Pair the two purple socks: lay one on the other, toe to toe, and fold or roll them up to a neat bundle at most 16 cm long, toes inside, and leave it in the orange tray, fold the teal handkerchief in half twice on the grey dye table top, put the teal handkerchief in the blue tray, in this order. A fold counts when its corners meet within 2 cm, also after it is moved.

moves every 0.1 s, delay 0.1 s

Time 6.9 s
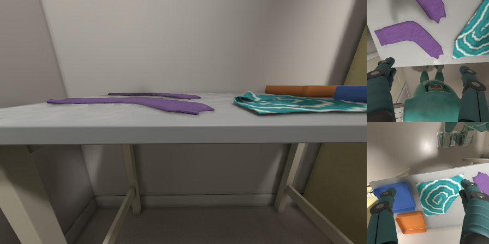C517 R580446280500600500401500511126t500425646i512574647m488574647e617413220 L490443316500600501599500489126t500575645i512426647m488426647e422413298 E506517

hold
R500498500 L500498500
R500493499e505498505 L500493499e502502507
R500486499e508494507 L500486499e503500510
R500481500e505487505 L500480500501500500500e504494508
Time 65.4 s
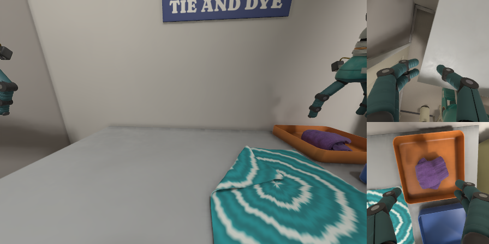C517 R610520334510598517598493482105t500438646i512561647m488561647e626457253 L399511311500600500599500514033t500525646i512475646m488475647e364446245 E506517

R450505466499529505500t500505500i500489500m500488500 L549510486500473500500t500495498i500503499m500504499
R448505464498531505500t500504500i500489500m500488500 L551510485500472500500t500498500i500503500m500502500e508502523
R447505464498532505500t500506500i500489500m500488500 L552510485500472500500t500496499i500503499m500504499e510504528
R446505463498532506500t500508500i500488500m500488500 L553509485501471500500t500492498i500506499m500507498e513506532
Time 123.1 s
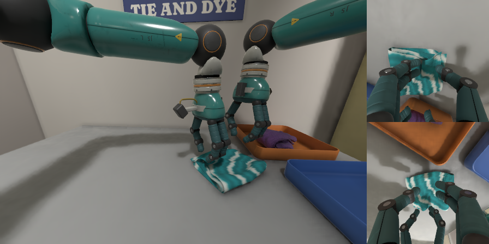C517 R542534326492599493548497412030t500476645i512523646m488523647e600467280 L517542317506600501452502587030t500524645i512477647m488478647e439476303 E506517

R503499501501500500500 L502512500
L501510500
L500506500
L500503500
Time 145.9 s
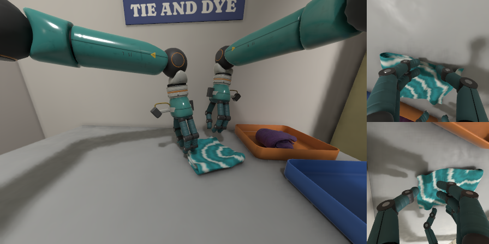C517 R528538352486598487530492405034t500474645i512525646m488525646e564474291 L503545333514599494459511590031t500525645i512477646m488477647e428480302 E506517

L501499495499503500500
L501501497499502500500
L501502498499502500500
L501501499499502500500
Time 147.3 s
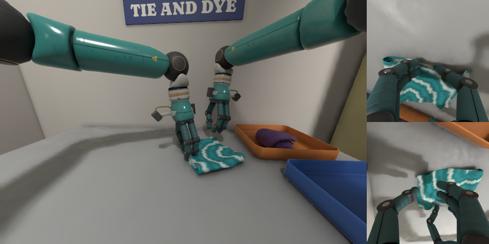C517 R528538352486598487530492405034t500474645i512525646m488525646e564474291 L504547331514599492464513592031t500524645i512477646m488476647e429482302 E506517

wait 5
Lt500502501
hold
hold
L501505499501501500500t500502502
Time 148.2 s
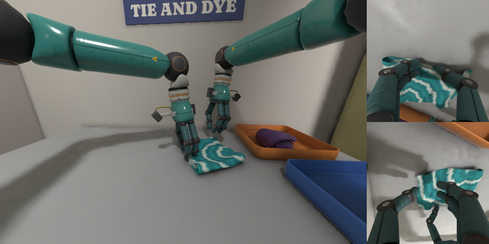C517 R528538352486598487530492405034t500474645i512525646m488525646e564474291 L504547331514599493464512593030t500524645i512477646m488476647e429482302 E506517

L501505499503501501500
L500505499502500501500
hold
L500505499t500503501
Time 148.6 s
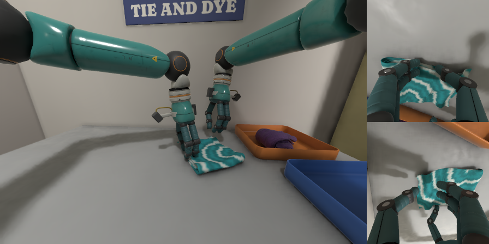C517 R528538352486598487530492405034t500474645i512525646m488525646e564474291 L504547331513599496464508593030t500523646i512477646m488476647e429481302 E506517

Lt500504501
hold
L500505499500500502500
L500505499501500504500
Lt500504501
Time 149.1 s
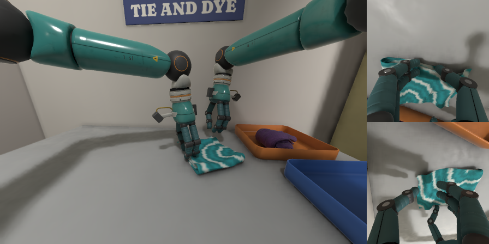C517 R528538352486598487530492405034t500474645i512525646m488525646e564474291 L505548331511599498464506593030t500524645i512477646m488476647e429481302 E506517

L500504500
hold
hold
L500504499500501501500t500507501i500497500m500496500
L500505497500502501500t500509501i500496500m500494500
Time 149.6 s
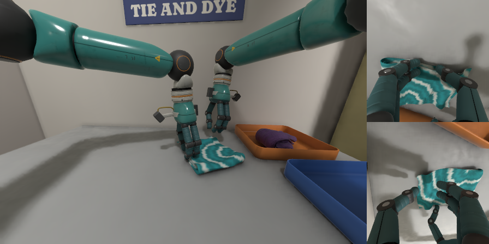C517 R528538352486598487530492405034t500474645i512525646m488525646e564474291 L505548330510600498464505593031t500525646i512477646m488477647e430481302 E506517

L500505497500502501500t500510501i500495500m500492500
L500505497500502501500t500509501m500492500
L500505497500502501500t500511500i500495500m500490500
L500504497500502501500t500511500m500490500
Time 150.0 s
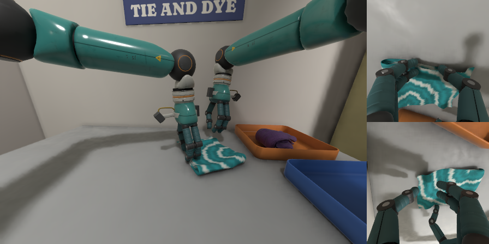C517 R528538353486598487530492405034t500474645i512525646m488525646e564474291 L505548329508600499467503594041t500530645i512472646m488473646e430480303 E506517

L499504498m500490501
L499502499t500507501
L499499500t500499500i500502500m500499501
L499495500t500490499i500506499m500506500
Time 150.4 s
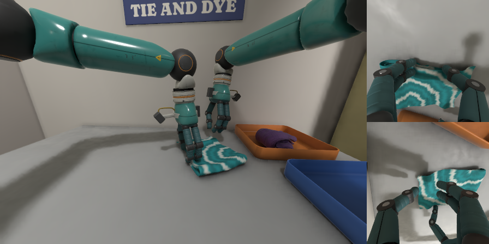C517 R528538352486598487530492405034t500474645i512525646m488525646e564474291 L505548328508600499468503595054t500539646i512469646m488466646e430480302 E506517

L498492502t500484497i500510498m500511499
L496492503501501499500t500486497i500509498m500511499
L493491506502501497500t500504501i500495501m500497501
L490491510502501496500
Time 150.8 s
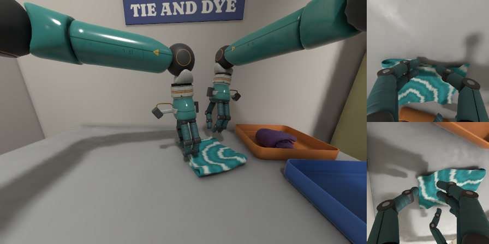C517 R528538352486598487530492405034t500474645i512525646m488525646e564474291 L504545329509600500469503595030t500523643i512478645m488476645e429479302 E506517

L488492514502501494500t500508502
L488496517502501492500
L488498518503501492500i500498500
L489499517503500492500
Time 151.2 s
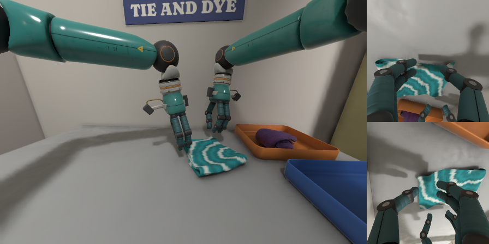C517 R528538352486598487530492405034t500474645i512525646m488525646e564474291 L499542336518598503470502595046t500532645i512469646m488469646e422478301 E506517

L492500513502500494500
L495500509501500496500
L497500504501500498500
hold
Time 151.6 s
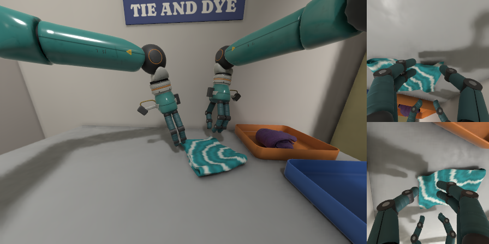C517 R528538353486598487530492405034t500474645i512525646m488525646e564474291 L496541341526596506471502596047t500532645i512468646m488469646e416480299 E506517

hold
hold
L500501502498502501500t500495500i500505500m500505500
L500501503496504502500
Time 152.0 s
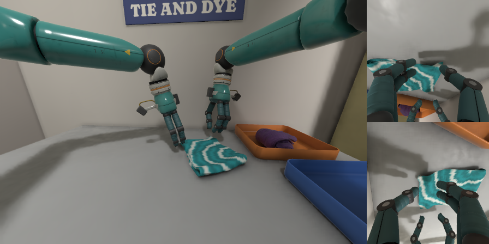C517 R528538352486598487530492405034t500474645i512525646m488525646e564474291 L496541341526596506471502596046t500532645i512469646m488469646e416480299 E506517

L501500504493506504500t500495500i500505500m500505500
L500500506491508505500t500495500i500505500m500505500
L500501507489509506500t500499500i500501500m500501500
L500501507488509507500t500494499i500504499m500504499
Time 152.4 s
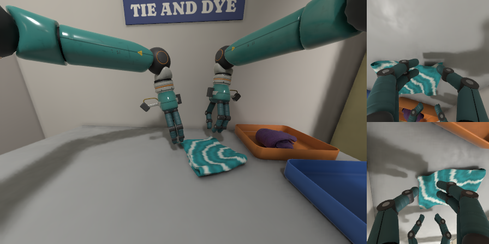C517 R528538352486598487530492405034t500474645i512525646m488525646e564474291 L496542343520598492481512597034t500526645i512475646m488475646e423479301 E506517

L501502506489509506500t500498500i500501500m500501500
L501504505492507504500t500494498i500505499m500505499
L500507503495504503500t500499500i500501500m500501500
L500508501498502502500t500502501i500500501m500500501
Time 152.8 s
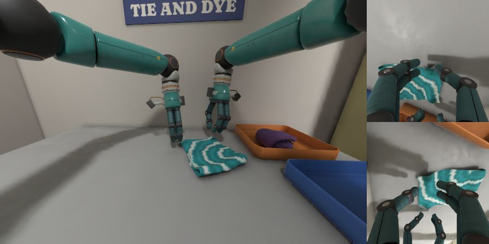C517 R528538352486598487530492405034t500474645i512525646m488525646e564474291 L496543345511596476491525596026t500521644i512478646m488478646e438480303 E506517

L500508501i500499501
L500506501
L501503500500500500500
hold
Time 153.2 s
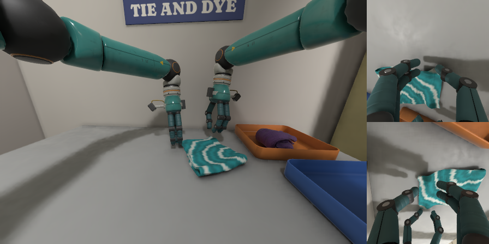C517 R528538352486598487530492405034t500474645i512525646m488525646e564474291 L496546345509596475491526596030t500524646i512477647m488477647e442481303 E506517

L500500500
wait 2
L500501500
hold
L500502499
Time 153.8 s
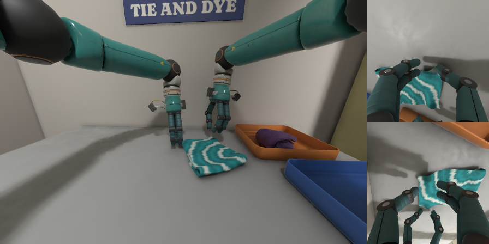C517 R528538352486598487530492405034t500474645i512525646m488525646e564474291 L496546345509596475492526596030t500524646i512477647m488477647e442481303 E506517

hold
L500502500
hold
hold
L502501500
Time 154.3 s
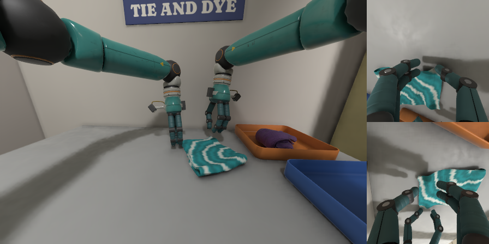C517 R528538352486598487530492405034t500474645i512525646m488525646e564474291 L496546345509596475491526596029t500523645i512477647m488477647e442481303 E506517

L504501500
L506501500t500502500
L507501501
L508501502
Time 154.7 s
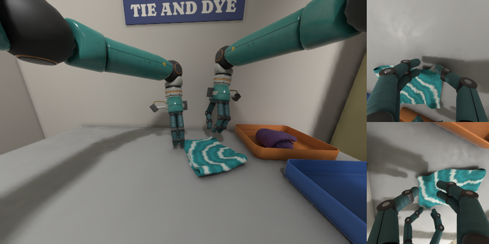C517 R528538352486598487530492405034t500474645i512525646m488525646e564474291 L498546345509596475491526596029t500523645i512477647m488477647e444481303 E506517

L508501501t500502501
L506501501t500502501
L505501501
hold
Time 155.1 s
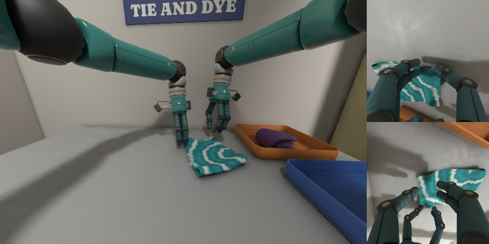C517 R528538352486598487530492405034t500474645i512525646m488525646e564474291 L501546346509596475491526596029t500523645i512477647m488477647e448481303 E506517

hold
Lt500503501
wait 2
L500499500
L500496500t500507501i500496500m500496500
L499492500500500499500t500509501i500495500m500495500
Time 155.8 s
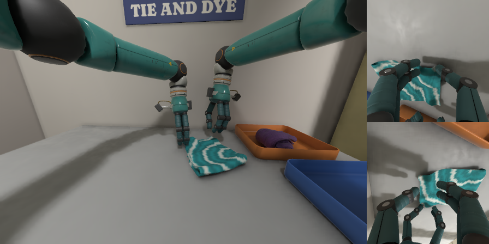C517 R528538352486598487530492405034t500474645i512525646m488525646e564474291 L501546346509596475492526596031t500525646i512477647m488477647e449481303 E506517

L498490500502499497500t500505500
L497492499504497494500t500500499
L495496498506495492500
L494499498507494490500
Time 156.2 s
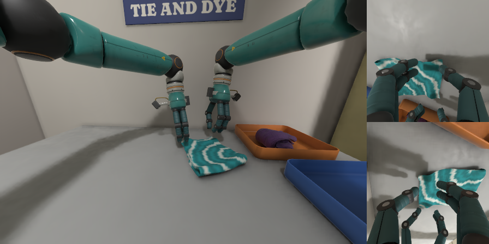C517 R528538352486598487530492405034t500474645i512525646m488525646e564474291 L500543346516597479490522597041t500530646i512472647m488472647e442480303 E506517

L494499498508493488500t500499500
L493500497508493487500
L493500497509493487500
L493501497509493487500
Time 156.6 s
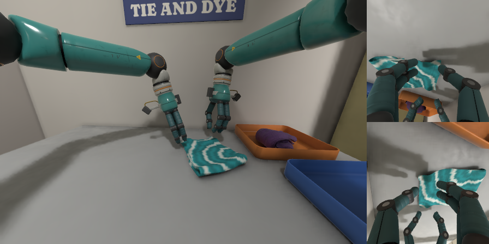C517 R528538352486598487530492405034t500474645i512525646m488525646e564474291 L498542345534594494483513598040t500529645i512472647m488472647e423482301 E506517

L494501497508493487500
L494501497508493488500
L495501497508494489500
L496501498506496491500
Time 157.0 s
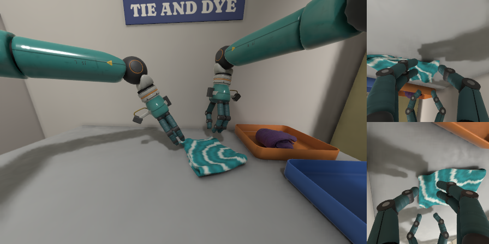C517 R528538352486598487530492405034t500474645i512525646m488525646e564474291 L496542344551586510474504597040t500529645i512472647m488472647e407486295 E506517

L497500499503497494500
hold
hold
L500500500500500500500
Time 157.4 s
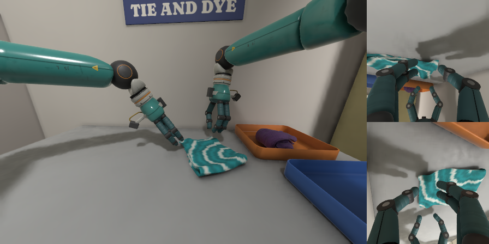C517 R528538352486598487530492405034t500474645i512525646m488525646e564474291 L495542344556581515471502596040t500529645i512472647m488472647e401488291 E506517

hold
L500500499t500496500i500505500m500505500
R499501499501501500500t500503500i500498500m500498500 L501500498499501502500t500497499i500503499m500503499
R499501498503501500500t500502500 L503500496497502505500t500493498i500506498m500506498
R499502497505502501500t500504499i500497499m500497499 L506500493494504509500t500499500i500501500m500502500
R497503495506503501500t500500501i500501500m500501500 L508499490492505512500t500495499i500504499m500504499
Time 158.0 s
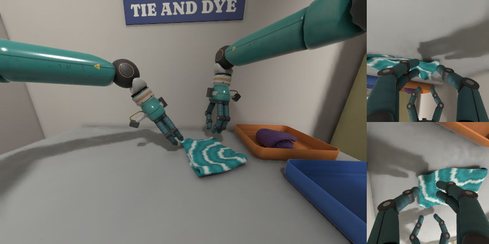C517 R528539352486598489529494405031t500476645i512524646m488524646e567473291 L495542343554583513472503596032t500525645i512476646m488476646e402487292 E506517

R496504494507503501500t500500501i500500501m500500501 L509498488491506514500t500500501i500500501m500500501
R495503493507503502500i500500501m500500501 L509499487490506516500t500497500i500502500m500502500
R496503493507503502500 L510499487490506516500t500502501i500499501m500499501
R496504493507503502500 L510499488490506515500
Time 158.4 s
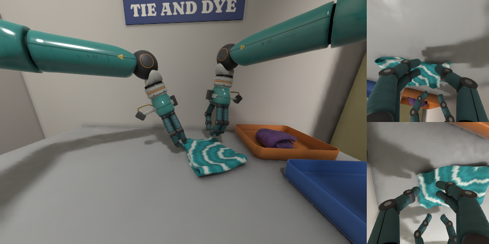C517 R526540350484599500525504403031t500476646i512524647m488524647e577473289 L499542337536593498479511597028t500523645i512478646m488478646e414483298 E506517

R496506493507503502500 L509501489491505514500
R496507494505502501500 L507503491493504511500m500499500
R497509497503501501500 L505507495496503507500
R498511499 L503510498498502504500
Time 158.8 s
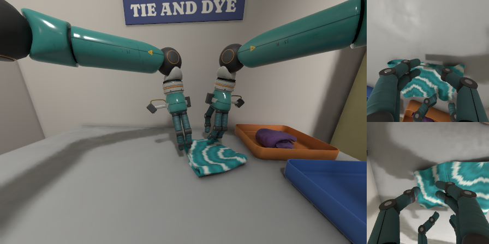C517 R524542347482598510521514403030t500476646i512523647m488523647e584473287 L502542332516597483484519597030t500524645i512477647m488478647e429480302 E506517

R499510499 L502509500
R500507499 L502506500
R500503500
hold
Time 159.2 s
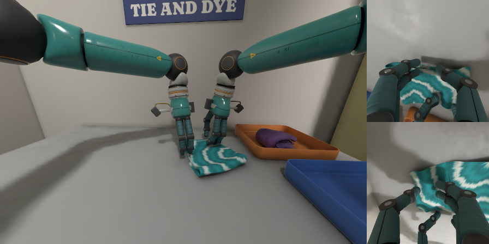C517 R523546347482598512520515403030t500476646i512523647m488523647e585475286 L503546331512597481485521597030t500524645i512477647m488477647e433481302 E506517

hold
hold
R500501500 L500501500
R499502500 L500502500
L500502500
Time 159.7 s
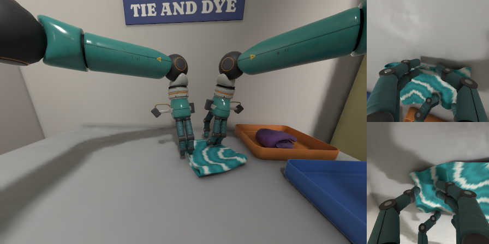C517 R523547347482598512520515403030t500476646i512523647m488523647e585476286 L503546332512598481485520597030t500524645i512477647m488477647e433482302 E506517

R500502500 L500502500
R500502501 L500502500
R500502501 L500502499
R500501500 L500502499
